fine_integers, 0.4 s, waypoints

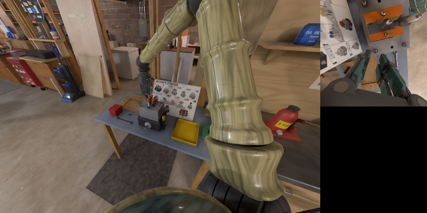R 799 -337 255, 1 0 -100, -10 99 0, 24. Base. Head -32 38. Camera 122 -46 683, 67 -42 -62, -53 -85 0
79874,-33698,25524,-1621,31226,-22,2443,0,0,0,-5600,6631

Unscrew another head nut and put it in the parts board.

79951,-33691,21419,-1547,31335,14,2143,0,0,2,-5574,6622
